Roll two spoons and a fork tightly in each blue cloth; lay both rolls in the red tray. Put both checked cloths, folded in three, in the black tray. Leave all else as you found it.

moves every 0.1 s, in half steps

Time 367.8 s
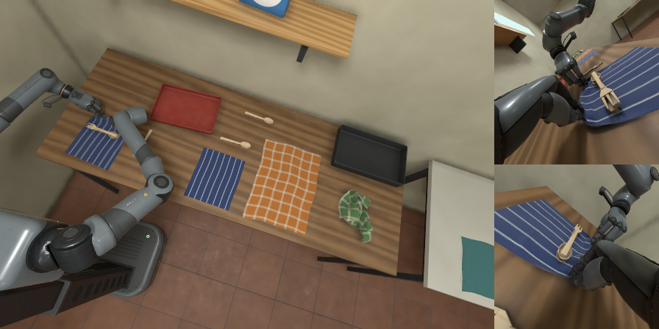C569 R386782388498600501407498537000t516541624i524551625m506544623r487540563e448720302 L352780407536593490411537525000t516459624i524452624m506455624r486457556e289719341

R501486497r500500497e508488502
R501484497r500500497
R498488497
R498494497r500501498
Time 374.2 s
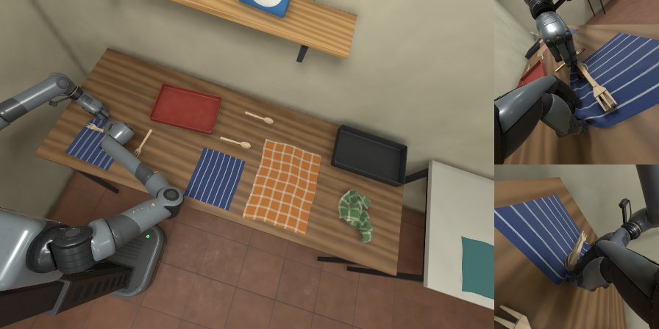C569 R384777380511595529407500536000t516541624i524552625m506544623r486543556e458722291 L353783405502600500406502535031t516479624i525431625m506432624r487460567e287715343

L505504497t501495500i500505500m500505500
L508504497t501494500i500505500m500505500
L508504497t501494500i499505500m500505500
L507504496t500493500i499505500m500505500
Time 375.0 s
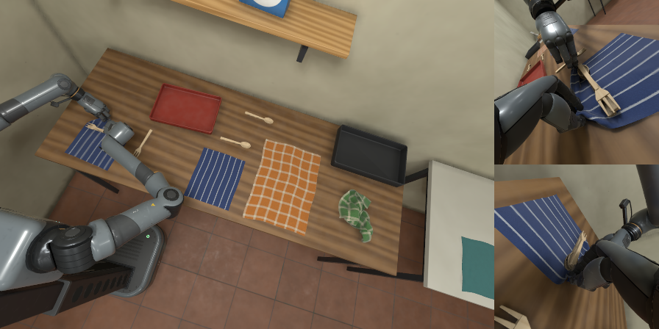C569 R384777380511595529407500536000t516541624i524552625m506544623r486543556e458722291 L355783404502600500406502535010t516470624i524444625m506444625r487460567e288716343

L505504497t501492499i499506499m500505500
Lt501493500i499507499m500505500
Lt501494500m500506500
Lt500493499
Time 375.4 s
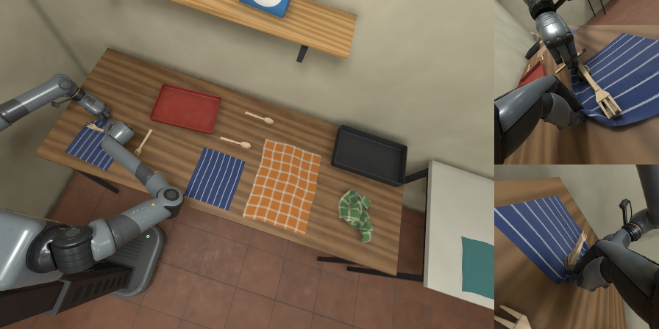C569 R384777380511595529407500536000t516541624i524552625m506544623r486543556e458722291 L356783403502600500407502535000t516464625i524449625m506449626r487460567e288716343

Lt501493498m500504498
Lt501486495i499508497m500506496r500500498
L500504500t502480493i499511496m500509495r500500497
Lt502479493m500509495
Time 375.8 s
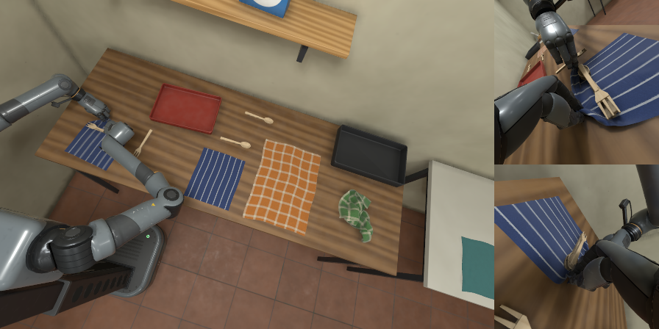C569 R384777380511595529407500536000t516541624i524552625m506544623r486543556e458722291 L356783403502600500406502535000t516464624i524449625m506451625r487460565e288716343

Lr500500497
L502502499r500500497
L502498499
L500492500r500500497
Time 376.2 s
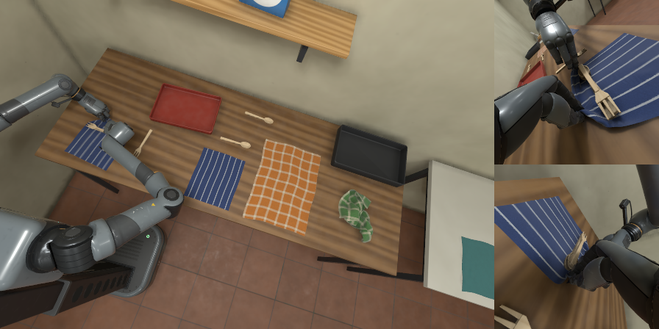C569 R384777380511595529407500536000t516541624i524552625m506544623r486543556e458722291 L356783403502600499407502535000t516464625i524449625m506451625r487460562e288716343

L499486498
L498484497r500500497
L499486494r500499498
L497486492r500499498
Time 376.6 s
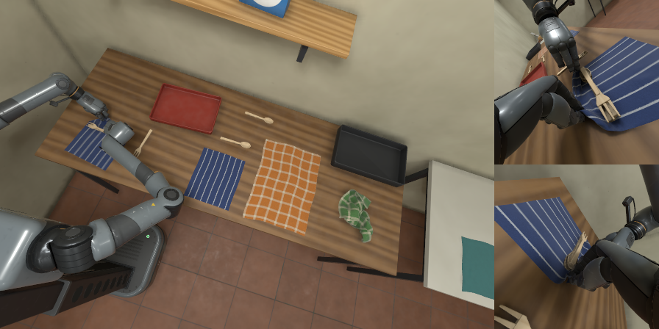C569 R384777380511595529407500536000t516541624i524552625m506544623r486543556e458722291 L356780403502600499407502535000t516464625i524449625m506451625r487460558e286715343

L497488492
L497490492r500499499
L497490492
L499492494r500499499
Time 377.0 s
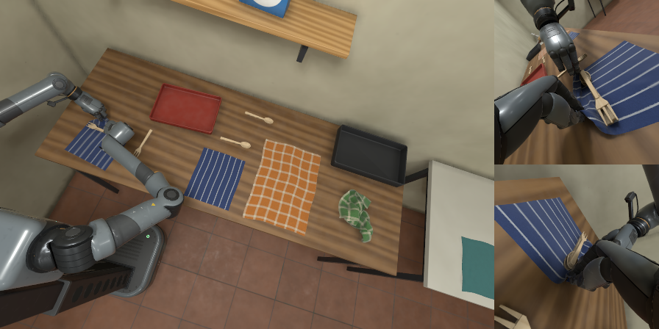C569 R384777380511595529407500536000t516541624i524552625m506544623r486543556e458722291 L355778401502600499406502535000t516464625i524449625m506451625r487458557e283715342

L500494496r500499499
hold
hold
hold
